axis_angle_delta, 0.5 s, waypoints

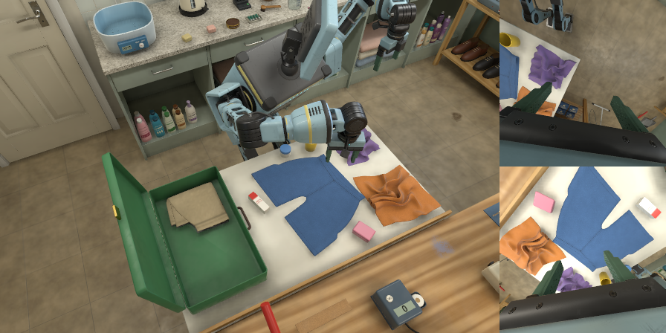R 538 -109 274, 0 0 -100, -65 -76 0, 76. L 333 362 330, 0 0 -100, 0 100 0, 110. Base. Camera 929 -781 1240, -47 34 -81, 61 79 -3

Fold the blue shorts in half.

right position: 5.1 -6.3 -5.6; rotation: 0.00 -0.02 -1.00 19.3; gripper: 6.6
left position: 0.0 0.0 0.0
base: 0.0 0.0 0.0
